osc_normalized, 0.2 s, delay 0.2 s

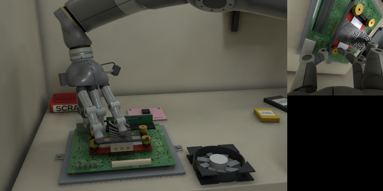R 677 188 61, -26 12 -96, -87 40 29, 15, tips 0 -21 174, 30 98 175, 0 18 178, -30 98 175. Base. Camera 202 707 398, 50 -80 -34, -85 -53 0

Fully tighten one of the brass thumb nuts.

[-0.002, 0.001, -0.005, -0.006, -0.001, 0.143, 0.81, 0.000, -0.108, 0.041, 0.000, 0.000, 0.000, 0.000, 0.179, 0.085, 0.000, 0.000, 0.000, 0.000, 0.000, 0.000]
